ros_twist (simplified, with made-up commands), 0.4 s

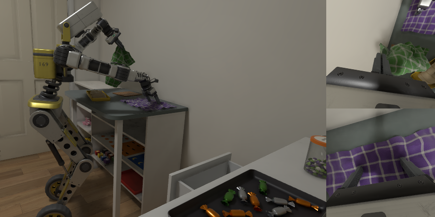R 620 33 817, 51 20 -84, 37 -93 0, 106. L 403 230 1191, 71 29 -64, -60 -24 -77, 3. Base. Camera 161 -1490 1142, 32 92 -23, 95 -31 7

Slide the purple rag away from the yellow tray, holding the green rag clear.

right_twist: {linear: {x: 0.105, y: 0.048, z: 0.000}, angular: {x: 0.00, y: 0.01, z: 0.00}}
right_gripper: {position: 0.106}
left_twist: {linear: {x: 0.000, y: 0.000, z: 0.000}, angular: {x: 0.00, y: 0.00, z: 0.00}}
left_gripper: {position: 0.000}
cmd_vel: {linear: {x: 0.000, y: 0.000}, angular: {z: 0.000}}
